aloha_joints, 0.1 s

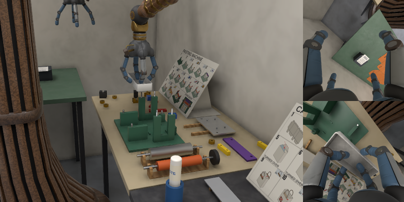R joints 27 88 -125 129 64 -65 20, 419 -48 207, 1 1 -100, 2 100 1, 37, tips 0 -30 174, 42 0 178, 0 26 173, -42 0 178. L joints 14 93 100 130 -86 -80 -54, 204 661 382, 0 0 -100, 0 -100 0, 195, tips 0 110 179, 110 0 179, 0 -110 179, -110 0 179. Torso joints 544. Base. Camera 51 -1338 605, 30 89 -35, 95 -31 2
[0.243, 1.627, 1.746, 2.273, -1.501, -1.403, -0.946, 1.00, 0.000, 0.110, 0.179, 0.110, 0.000, 0.179, 0.000, -0.110, 0.179, -0.110, 0.000, 0.179, 0.472, 1.530, -2.178, 2.254, 1.111, -1.135, 0.347, 0.19, 0.000, -0.030, 0.174, 0.042, 0.000, 0.178, 0.000, 0.026, 0.173, -0.042, 0.000, 0.178, 0.544, 0.000, 0.000, 0.000]

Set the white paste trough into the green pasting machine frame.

[0.244, 1.626, 1.748, 2.270, -1.498, -1.402, -0.946, 1.00, 0.000, 0.110, 0.179, 0.110, 0.000, 0.179, 0.000, -0.110, 0.179, -0.110, 0.000, 0.179, 0.579, 1.578, -2.221, 2.274, 1.107, -1.081, 0.255, 0.19, 0.000, -0.030, 0.174, 0.025, 0.000, 0.172, 0.000, 0.026, 0.172, -0.026, 0.000, 0.172, 0.545, 0.000, 0.000, 0.000]
